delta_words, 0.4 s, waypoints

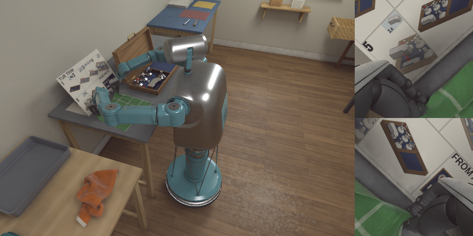R -439 980 1295, 7 100 -2, -95 7 32, 0, tips 14 40 125, 24 49 125, 6 50 126. L -519 979 1053, 7 100 -2, 95 -7 -31, 0, tips 14 -34 124, 24 -45 124, 6 -48 126. Base. Camera 1824, 1 69 72, 100 -1 0

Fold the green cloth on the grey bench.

R right 0 tipaway 0 open 17t501489499i500516501m500516499 L right 0 open 19t501506500i501480502m501482500 B500500500
